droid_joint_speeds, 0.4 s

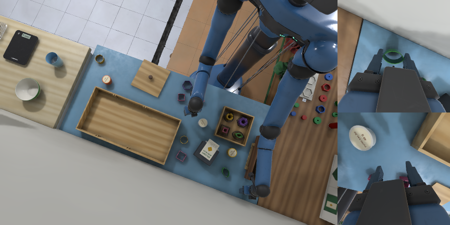R joints -29 18 97 0 -113 -30, 486 6 92, 4 3 -100, 86 -52 2, 63. L joints 37 41 49 0 -74 1, 587 605 36, 20 16 -97, 62 -78 0, 56. Torso joints 731. Base. Camera 724 44 1371, -11 -10 -99, -72 70 0

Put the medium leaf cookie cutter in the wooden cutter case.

[0.00, -0.01, 0.07, 0.00, 0.01, 0.00, 0.33, 0.00, -0.01, 0.50, 0.00, -0.50, 0.00, 0.51, 0.000, 0.000, 0.000, 0.000]
